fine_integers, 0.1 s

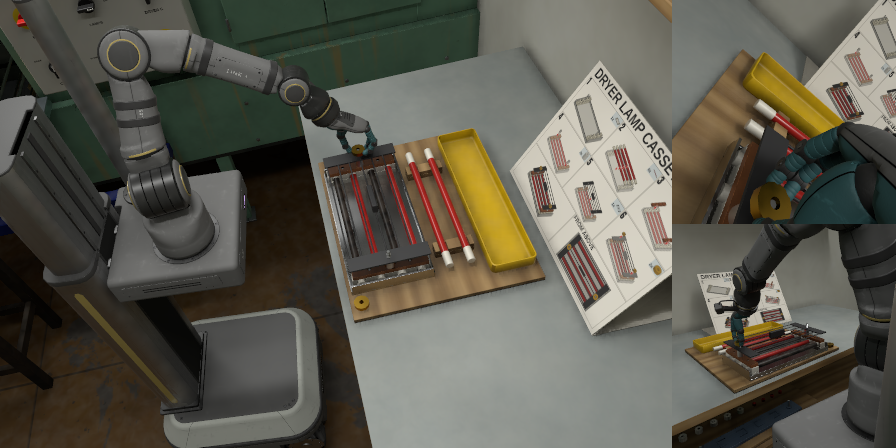R 458 118 104, -1 0 -100, 98 -18 -1, 22, tips 12 23 104, 20 57 105, 5 57 105. Base. Camera 460 -816 1009, -6 63 -78, 99 -8 -13
45817,11778,10362,-24039,-20128,154,2209,1239,2267,10404,1999,5744,10513,533,5729,10488,0,0,0

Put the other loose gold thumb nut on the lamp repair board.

45798,11804,10480,-19042,-24973,35,709,1343,3638,10053,1899,4904,10304,531,5081,10248,15,-11,2
